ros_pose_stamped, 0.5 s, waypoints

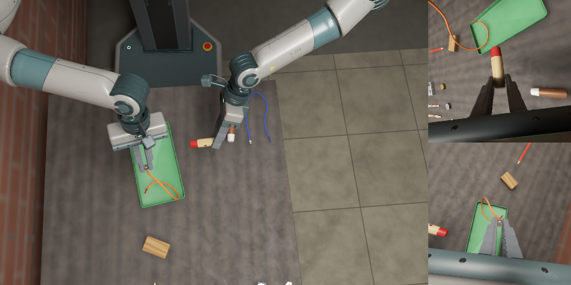R 703 29 1035, 38 -1 -93, 28 -95 13, 10. L 612 217 939, 44 -28 -85, -89 0 -46, 24. Camera 913 190 2003, -27 2 -96, 2 100 1
right_pose: {position: {x: 0.7032, y: 0.0291, z: 1.0351}, orientation: {x: 0.970, y: 0.153, z: 0.188, w: 0.035}}
right_gripper: {position: 0.0105}
left_pose: {position: {x: 0.6119, y: 0.2165, z: 0.9391}, orientation: {x: -0.657, y: 0.703, z: -0.264, w: 0.070}}
left_gripper: {position: 0.0236}

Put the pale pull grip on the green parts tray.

right_pose: {position: {x: 0.6669, y: 0.0064, z: 0.9052}, orientation: {x: 0.970, y: 0.153, z: 0.188, w: 0.034}}
right_gripper: {position: 0.0000}
left_pose: {position: {x: 0.5993, y: 0.2301, z: 0.9331}, orientation: {x: -0.715, y: 0.664, z: -0.216, w: -0.030}}
left_gripper: {position: 0.0201}
